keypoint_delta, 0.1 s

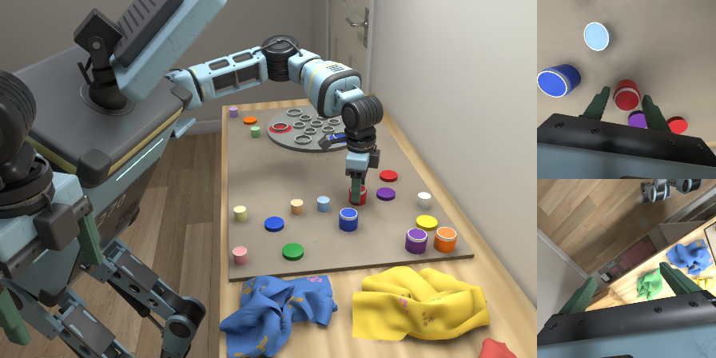R -254 359 366, 0 100 0, 32 0 95, 110. L 185 638 950, 0 100 1, 33 -1 94, 57. Base. Camera 1484, -3 53 85, 100 6 0

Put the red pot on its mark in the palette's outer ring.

R500500500 L500510500500499500500499500 B500500500
